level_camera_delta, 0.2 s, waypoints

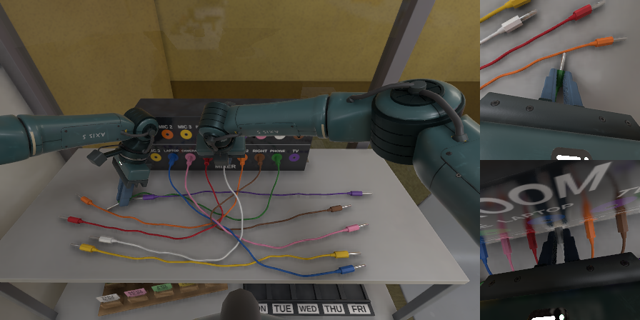R -43 420 481, 1 88 48, 100 -1 0, 13. L -300 467 382, -37 88 -30, -63 0 78, 13. Base. Head 0 41. Camera 1282, 0 66 75, 100 0 0

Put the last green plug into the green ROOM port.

R500500500500500500487 L499500500500500500487 B500500500
